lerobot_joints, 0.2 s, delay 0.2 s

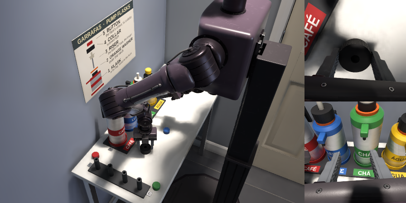R joints -6 41 -78 116 64 -25 16, 347 -87 217, 86 15 -48, 17 -99 0, 50. L joints 58 24 -121 85 -43 -25 88, 322 117 25, 0 0 -100, -87 -50 0, 54. Torso joints 938. Base. Camera -117 863 1111, 35 -65 -67, -88 -47 0
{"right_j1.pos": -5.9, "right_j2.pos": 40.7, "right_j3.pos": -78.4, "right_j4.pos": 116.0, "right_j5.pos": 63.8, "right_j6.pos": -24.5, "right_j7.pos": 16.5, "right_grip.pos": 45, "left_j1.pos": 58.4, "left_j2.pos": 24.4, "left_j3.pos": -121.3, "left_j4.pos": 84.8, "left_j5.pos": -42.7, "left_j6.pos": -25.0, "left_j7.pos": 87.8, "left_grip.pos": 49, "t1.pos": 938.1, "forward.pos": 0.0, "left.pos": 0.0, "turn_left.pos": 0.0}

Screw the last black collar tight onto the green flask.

{"right_j1.pos": -5.4, "right_j2.pos": 38.9, "right_j3.pos": -76.5, "right_j4.pos": 115.7, "right_j5.pos": 65.2, "right_j6.pos": -26.9, "right_j7.pos": 15.8, "right_grip.pos": 45, "left_j1.pos": 60.1, "left_j2.pos": 26.2, "left_j3.pos": -120.0, "left_j4.pos": 88.8, "left_j5.pos": -45.6, "left_j6.pos": -25.8, "left_j7.pos": 89.9, "left_grip.pos": 40, "t1.pos": 938.2, "forward.pos": -0.1, "left.pos": 0.1, "turn_left.pos": 0.0}
